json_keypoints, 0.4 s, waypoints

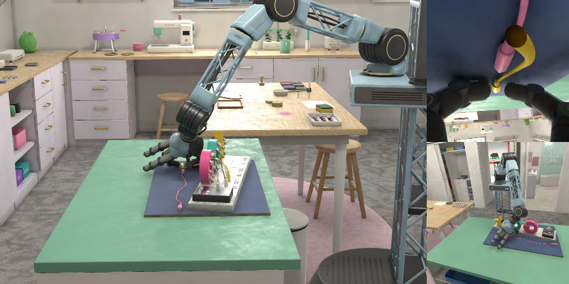R 749 326 818, 28 -58 -76, 94 31 11, 17, tips 0 -21 158, 30 125 156, 0 19 160, -30 125 157. Camera 236 2385 1445, 18 -95 -25, -98 -19 -1
{"arm": {"points": [715.6, 396.0, 909.7, 732.1, 320.4, 816.2, 766.7, 331.7, 820.3], "thumb": [0.0, -21.3, 157.7], "index": [30.3, 125.1, 156.4], "middle": [0.0, 18.6, 159.8], "ring": [-30.3, 125.0, 156.6]}}

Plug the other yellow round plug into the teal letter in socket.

{"arm": {"points": [715.1, 396.1, 909.1, 736.4, 322.1, 816.1, 761.5, 330.4, 819.1], "thumb": [0.0, -16.2, 157.6], "index": [30.3, 124.9, 156.5], "middle": [0.0, 13.6, 159.8], "ring": [-30.3, 124.5, 157.3]}}
